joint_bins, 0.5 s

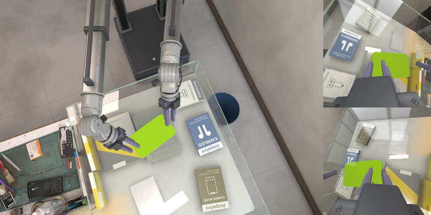R joints 20 202 202 29 -76 -29, 896 -365 95, 39 37 -85, 16 -93 -33, 26. L joints -26 166 181 -6 -59 53, 846 -188 95, 51 -15 -85, 34 -87 35, 24. Torso joints 723. Camera 998 -280 1013, -23 8 -97, 36 93 0

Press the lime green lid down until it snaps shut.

127 129 129 124 127 130 82 128 130 130 129 124 127 76 143
